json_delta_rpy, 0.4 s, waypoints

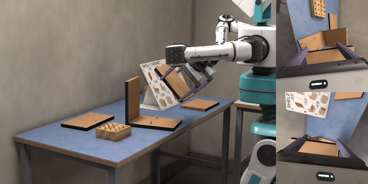R 460 -37 204, 72 1 -69, -69 -3 -72, 128. L 452 147 204, 72 6 -70, 69 3 72, 128. Base. Camera -404 1915 605, 50 -84 -21, -86 -51 0

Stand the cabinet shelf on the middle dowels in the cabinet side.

{"right": {"position": {"x": 44.8, "y": 46.0, "z": -24.9}, "rotation": {"roll": 0.9, "pitch": -20.4, "yaw": 6.3}}, "left": {"position": {"x": 39.9, "y": 13.3, "z": -23.7}, "rotation": {"roll": 0.8, "pitch": -20.2, "yaw": -0.3}}}
